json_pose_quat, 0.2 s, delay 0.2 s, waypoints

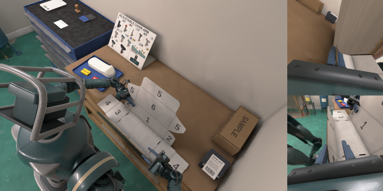R 323 -237 881, 10 91 -41, 97 1 26, 40. L 495 47 874, -6 -98 -19, -95 -1 31, 2. Base. Camera 43 -411 1845, 46 38 -80, 70 -71 5
{"right": {"position": [0.323, -0.237, 0.881], "rotation": [0.302, -0.539, -0.644, -0.452], "gripper": 0.040}, "left": {"position": [0.495, 0.047, 0.874], "rotation": [0.527, 0.614, -0.468, 0.355], "gripper": 0.002}, "base": [0.000, 0.000, 0.000]}

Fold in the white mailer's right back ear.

{"right": {"position": [0.307, -0.317, 0.916], "rotation": [0.281, -0.525, -0.653, -0.468]}, "left": {"position": [0.473, 0.047, 0.874], "rotation": [0.451, 0.558, -0.545, 0.434], "gripper": 0.000}}
